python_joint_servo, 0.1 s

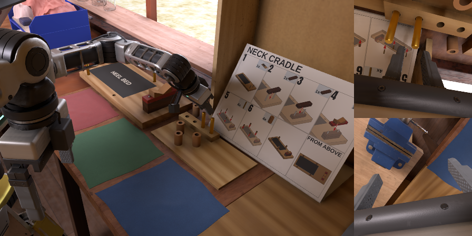R joints 140 46 -101 117 -48 98 -109, 302 -159 1156, 0 0 -100, 0 100 0, 110. L joints 86 55 -82 97 -127 91 -97, 551 355 986, 42 39 -82, -68 74 0, 28. Torso joints 390. Base. Camera 520 -501 1517, -6 83 -56, 100 8 1
right.servo_j([2.445, 0.798, -1.754, 2.038, -0.829, 1.708, -1.907])
right.gripper.move(0.110)
left.servo_j([1.495, 0.956, -1.426, 1.702, -2.212, 1.591, -1.692])
left.gripper.move(0.028)
torso.move(0.390)
base.move(0.000, 0.000, 0.000)

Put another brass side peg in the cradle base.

left.servo_j([1.462, 0.957, -1.440, 1.704, -2.236, 1.560, -1.670])
